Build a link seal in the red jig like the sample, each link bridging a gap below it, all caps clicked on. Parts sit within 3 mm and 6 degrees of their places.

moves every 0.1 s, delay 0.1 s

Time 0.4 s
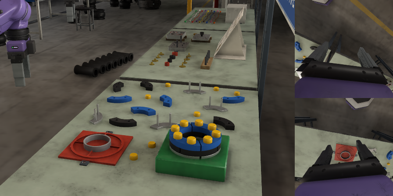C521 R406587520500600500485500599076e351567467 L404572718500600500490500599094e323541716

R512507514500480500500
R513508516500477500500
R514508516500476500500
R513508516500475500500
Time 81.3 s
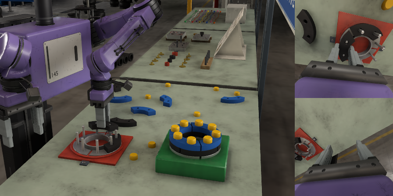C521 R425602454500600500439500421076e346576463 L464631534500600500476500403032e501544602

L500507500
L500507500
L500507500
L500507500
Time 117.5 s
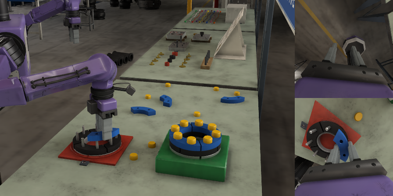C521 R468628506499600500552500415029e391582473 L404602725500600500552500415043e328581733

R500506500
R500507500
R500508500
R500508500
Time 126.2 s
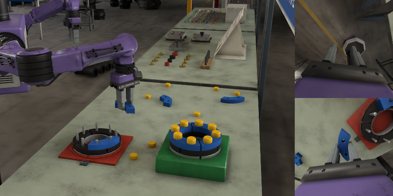C521 R479622546500600501424500435029e420567483 L404602725500600500552500415043e328581733

R480508447499514500500
R485509461499510500500
R490510474499507501500
R495507487
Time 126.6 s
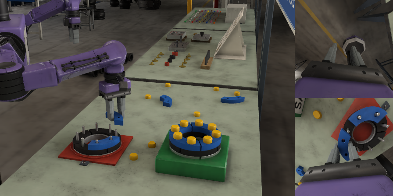C521 R473624530500600500415500447029e408574477 L404602725500600500552500415043e328581733

hold
R500501498500501500500
hold
hold
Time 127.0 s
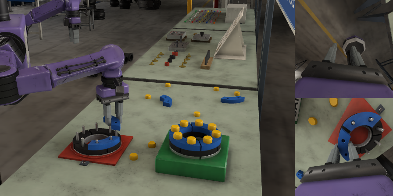C521 R473626527499600500414499449029e406575476 L404602725500600500552500415043e328581733

R500500500
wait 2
R499501501500499500500
R500503501
R500505501500498500500
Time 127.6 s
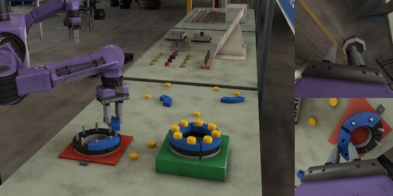C521 R473626527500600500414500449029e406575476 L404602725500600500552500415043e328581733

R500506500
R500506500
R500506500
R500507500
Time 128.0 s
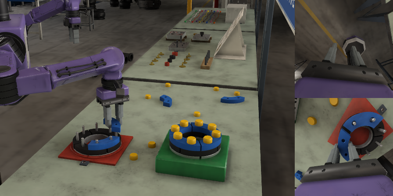C521 R473628527500600500415500447029e406575476 L404602725500600500552500415043e328581733

R500507500
R500509500
R500510500501500500500
R501509500
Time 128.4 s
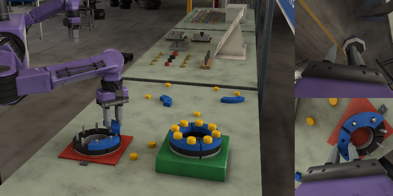C521 R473630527500600500415500448029e406575476 L404602725500600500552500415043e328581733

R500507500
R500507500
R500506500
R500507500
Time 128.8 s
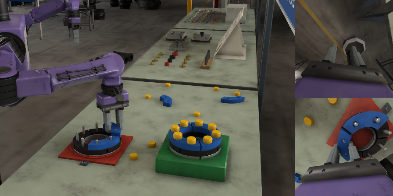C521 R473632527500600500415500448032e406575476 L404602725500600500552500415043e328581733

R500507500
hold
R500503500
hold
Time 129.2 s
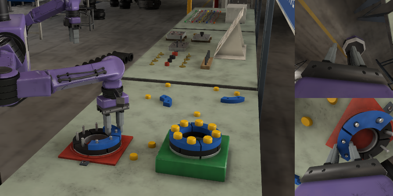C521 R473635527500600500415500448033e406575476 L404602725500600500552500415043e328581733

hold
hold
R500501500500500500511
hold
hold
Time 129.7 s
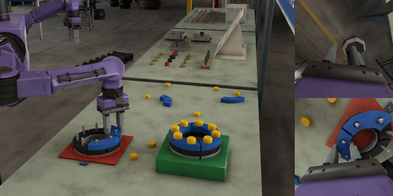C521 R473635527500600500415500448044e406575476 L404602725500600500552500415043e328581733

hold
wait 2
R500490500
R500480500
R500467500
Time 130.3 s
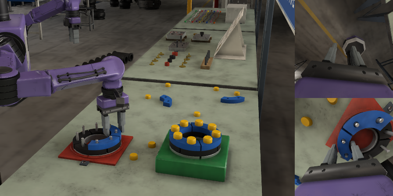C521 R473634527500600500415500448044e406575476 L404602725500600500552500415043e328581733

R500461500
R499463500
R500470500
R500482500
